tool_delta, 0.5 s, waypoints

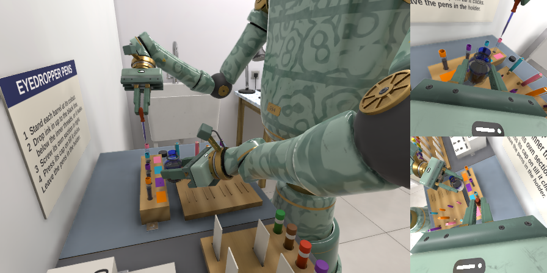R -174 173 596, 5 74 -67, -100 0 -7, 12. L -78 286 476, -84 34 42, 45 -1 89, 46. Base. Camera 367, 0 39 92, 100 0 0

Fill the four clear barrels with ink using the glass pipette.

R494498506500500500499 L500500500500500500490
